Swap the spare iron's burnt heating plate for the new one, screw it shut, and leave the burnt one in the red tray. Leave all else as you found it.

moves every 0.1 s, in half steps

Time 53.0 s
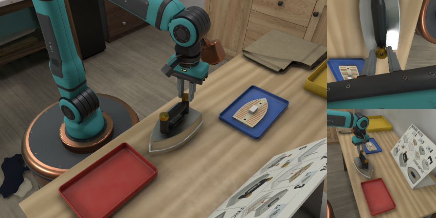C542 R516638417500600500409500541024

R500498502500342500500
R500498502500342500500
R500498502500342500500
R500498502500350500500
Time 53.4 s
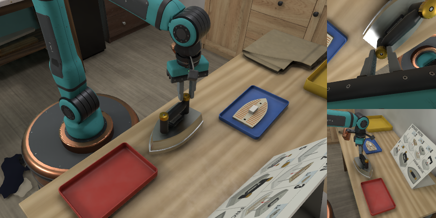C542 R516638417500600500408500460024

R500498502500390500500
R500498502500434500511
hold
hold
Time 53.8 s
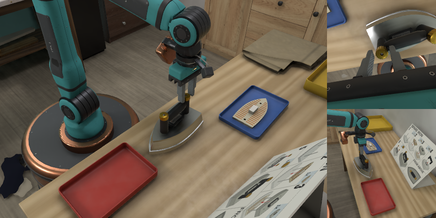C542 R517638417500600500430500428035

hold
R498496500500508500500
R498496500500548500500
R498498500500592500500
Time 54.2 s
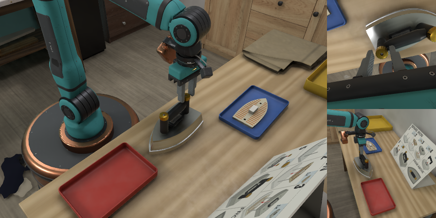C542 R517638417500600500423500436035

R498498501500630500500
R498498501500648500500
R498498501500654500500
R498498500500658498500
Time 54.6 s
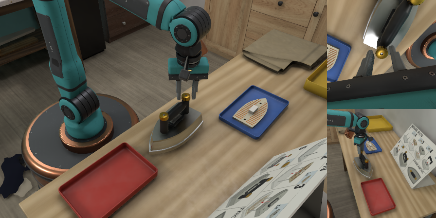C542 R516638417499600500400499507035

R498498500500658498500
R498498500500658498500
R498496501500658500500
R498498501500658500500
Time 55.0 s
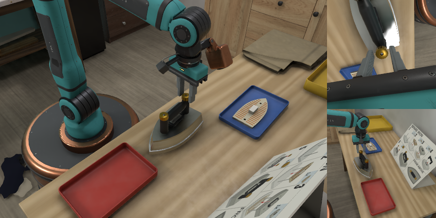C542 R516638417500600500438499579035

R498498501500658500500
R498498501498658500500
R498498501498658500500
R500496502498656500500
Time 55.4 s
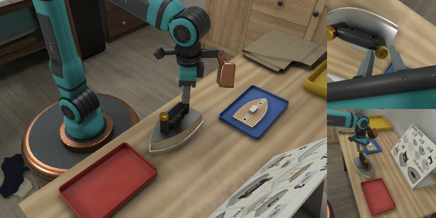C542 R516638417500600500507500600035

R500498502500656500500
R500498502500656500500
R498498500500658500500
R498498500500658500500
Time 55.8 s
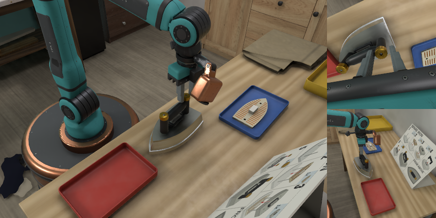C542 R516638417500600500585500553035

R498498500500658500500
R498498501500658500500
R498498501500658502500
R498498501500658502500
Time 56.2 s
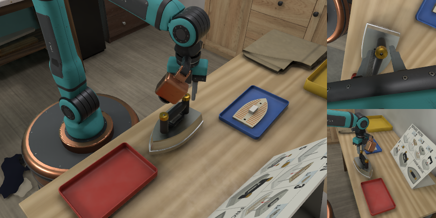C542 R516638417500600500596500472035

R500498502500658500500
R500498500500658500500
R498496501500658500500
R498496500502658500500
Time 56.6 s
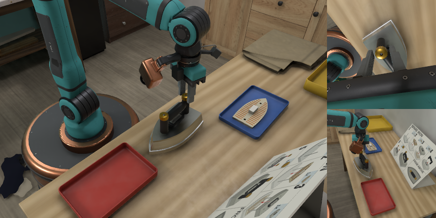C542 R516638417500600500544500410035

R498498501502656500500
R498498500500650500500
R498498501500610500500
R498498501500566500500
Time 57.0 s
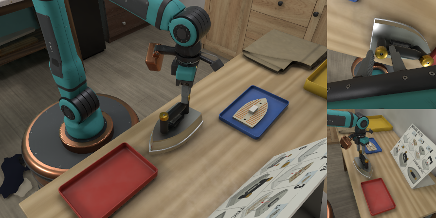C542 R516638417500600500472500404035

hold
hold
hold
hold
R500498500500500500478
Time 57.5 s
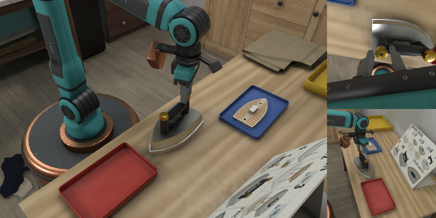C542 R516638417500600500465500406035

hold
hold
hold
R500498500500492500500
R500498500500454500500
